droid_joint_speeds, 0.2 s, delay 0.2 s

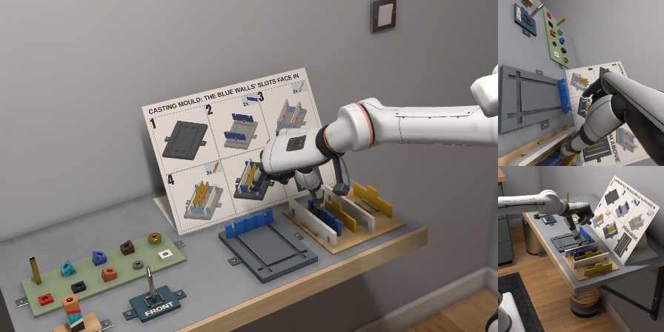R joints -18 -17 121 0 27 -48, 573 152 97, 43 -18 -88, 67 72 18, 92, tips 21 -13 176, 21 140 179, 9 62 105, -14 57 93, -30 55 84. Torso joints 311. Camera -462 752 803, 79 -40 -47, -48 -87 -8

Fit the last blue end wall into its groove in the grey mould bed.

[0.04, -0.01, -0.08, -0.51, 0.36, 0.91, 0.32, 0.000, 0.000, 0.000, 0.000, 0.000, 0.000, 0.000, 0.000, 0.000, 0.000, 0.000, 0.000, 0.000, 0.000, 0.000, 0.000]
